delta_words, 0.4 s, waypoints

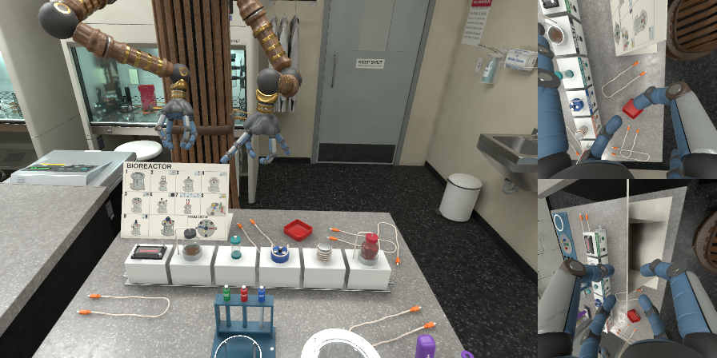R -357 484 1193, -1 87 -50, 71 36 60, 70, tips 0 -45 179, 45 0 179, 0 45 179, -45 0 179. L -33 492 1071, -13 99 -7, -62 -3 78, 34, tips 0 27 163, 146 0 158, 0 -27 163, -146 0 157. Base. Camera 812, 1 47 88, 100 -2 0

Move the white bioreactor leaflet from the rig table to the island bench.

R down 39 near 21 tipaway 0 open 1t500501500i498500500m500498500r502500500 L right 0 tipaway 0 open 1t500500500i500500500m500500500r500500500 B500500500
